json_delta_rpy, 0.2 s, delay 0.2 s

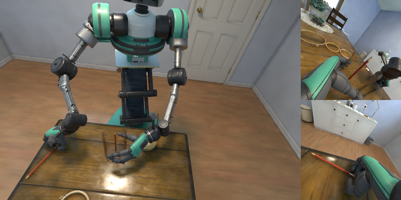R 513 -428 -4, 19 -12 -97, -50 -87 0, 13, tips 17 27 106, 18 66 108, 6 44 74, -10 40 66, -21 39 60. L 581 -163 78, -33 -89 -31, -94 35 1, 96, tips 16 12 123, 21 -101 125, 4 -99 126, -12 -98 121, -27 -96 107. Camera 967 -151 688, -72 21 -67, 19 98 11

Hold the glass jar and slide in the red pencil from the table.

{"right": {"position": {"x": -0.1, "y": 0.1, "z": -0.9}, "grip": 0.05, "index": {"index_x": 0.0, "index_y": -1.7, "index_z": 0.1}}, "left": {"grip": 0.85}}
